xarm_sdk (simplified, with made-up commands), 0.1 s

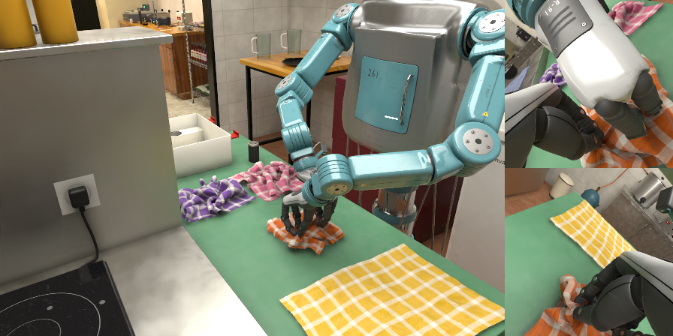R 434 117 41, 0 0 -100, 9 100 0, 0, tips 16 36 124, 23 49 125, 4 47 125. L 510 117 41, 0 0 -100, -21 98 0, 0, tips 14 -42 124, 22 -47 125, 4 -51 125. Base. Camera 1001 750 601, -45 -78 -44, -86 51 -3
right.set_servo_cartesian([433.9, 117.5, 41.5, 179.8, 0.1, 174.9])
right.set_gripper_position(0)
right.move_thumb(15.8, 36.2, 124.4)
right.move_index(22.5, 48.9, 125.2)
right.move_middle(4.0, 46.5, 124.7)
left.set_servo_cartesian([509.5, 117.1, 40.7, 179.9, 0.0, -168.1])
left.set_gripper_position(0)
left.move_thumb(14.4, -41.7, 123.6)
left.move_index(22.0, -47.4, 124.7)
left.move_middle(3.8, -51.2, 124.5)
base.move(0.0, 0.0, 0.0)

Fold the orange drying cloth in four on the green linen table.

right.set_servo_cartesian([433.9, 108.9, 32.5, 179.9, 0.1, 174.9])
right.move_thumb(17.8, 57.2, 116.4)
right.move_index(19.0, 33.5, 117.7)
right.move_middle(5.2, 40.5, 121.3)
left.set_servo_cartesian([509.6, 108.5, 31.7, 179.9, 0.0, -168.1])
left.move_thumb(17.8, -60.0, 116.3)
left.move_index(19.1, -34.9, 119.1)
left.move_middle(4.7, -45.9, 122.3)
base.move(0.0, -0.1, 0.0)
